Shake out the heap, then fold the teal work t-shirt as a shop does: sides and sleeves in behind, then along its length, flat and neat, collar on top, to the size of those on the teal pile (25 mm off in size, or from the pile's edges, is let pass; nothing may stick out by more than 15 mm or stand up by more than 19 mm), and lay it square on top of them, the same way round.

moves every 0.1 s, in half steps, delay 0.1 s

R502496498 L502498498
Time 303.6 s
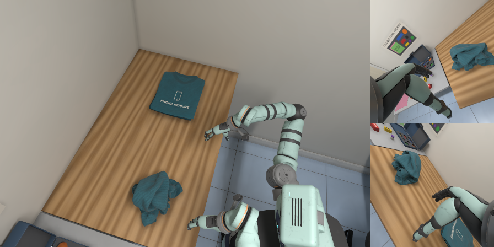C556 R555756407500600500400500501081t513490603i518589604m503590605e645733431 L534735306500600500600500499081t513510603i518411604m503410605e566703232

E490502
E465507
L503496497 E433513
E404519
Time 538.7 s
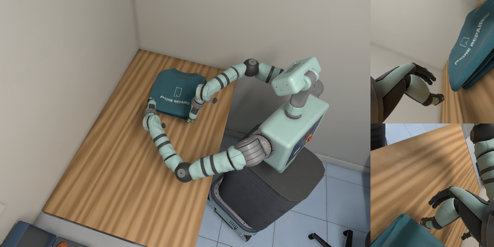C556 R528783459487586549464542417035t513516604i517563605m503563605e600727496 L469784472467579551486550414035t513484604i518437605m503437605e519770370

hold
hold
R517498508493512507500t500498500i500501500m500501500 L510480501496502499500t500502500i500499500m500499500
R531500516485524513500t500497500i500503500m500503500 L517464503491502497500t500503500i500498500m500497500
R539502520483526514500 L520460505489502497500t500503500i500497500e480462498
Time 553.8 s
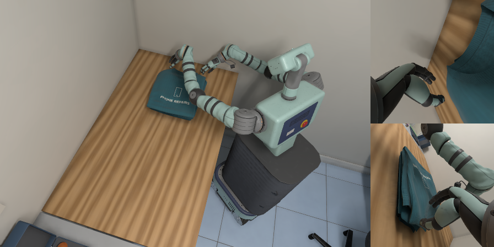C556 R552790548462593505419469451039t513513604i518565605m503566605e653780545 L496788561442581487497482402039t513486604i518435605m503434605e535763474

hold
Re484522480
Re470538458
Re464538450
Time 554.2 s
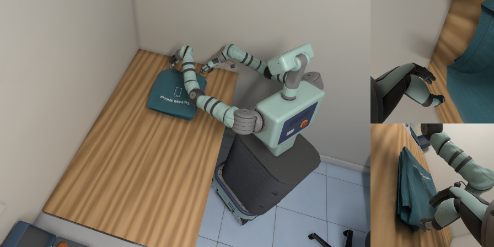C556 R552789548462592505419469450039t513513604i518565605m503566605e652782543 L496788561442581487497482402039t513486604i518435605m503434605e535763474

Re462530446
Re461524447
hold
hold
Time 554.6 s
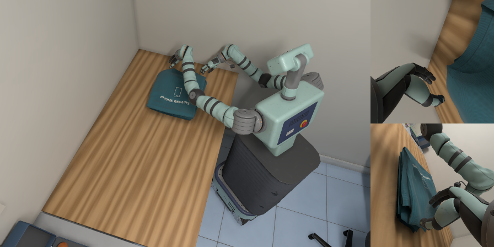C556 R552790548462592504419469450039t513513604i518565605m503566605e644790531 L496788561442581487497482402039t513486604i518435605m503434605e535763474

hold
hold
R499496497 L501498496 B500500499
R495496497500498500500 L496496492500498500500 B499501496
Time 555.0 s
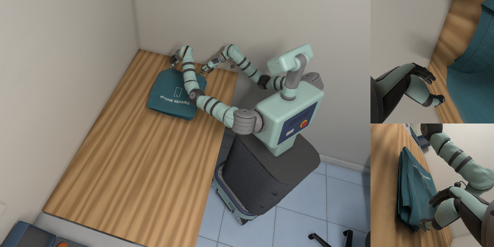C556 R552790548462593505419469451039t513513604i518565605m503566605e644789531 L496788561442581487497482402039t513486604i518435605m503434605e534763474

R491498496500496500500 L489496488500496500500 B497503492
R486496496500496500500 L484496485500496500500 B495504489
R481494492502494501500 L480496480500494500500 B494505486
R478496491502494501500e474482493 L476496478500494500500 B493506483
